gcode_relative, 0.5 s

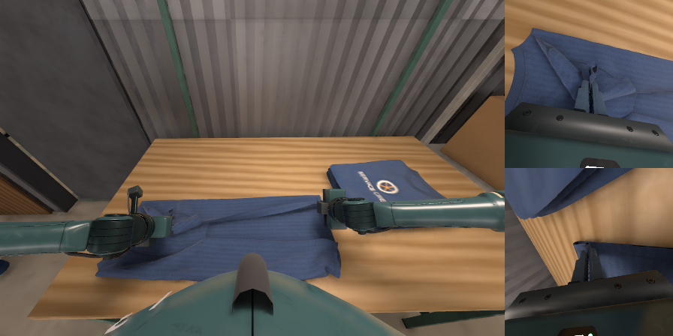R 460 -238 831, 65 1 -76, -76 0 -65, 5. L 380 262 854, 57 1 -82, 1 -100 -1, 5. Base. Head 0 43. Camera 112 0 1329, 73 0 -68, 0 -100 0

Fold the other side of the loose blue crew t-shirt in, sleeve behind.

T1 G91 G1 X-1.2 Y0.1 Z-2.3 A0.0 B0.8 C0.1 S5.8
T2 G91 G1 X-9.7 Y-0.1 Z-9.5 A0.1 B2.0 C0.0 S5.7
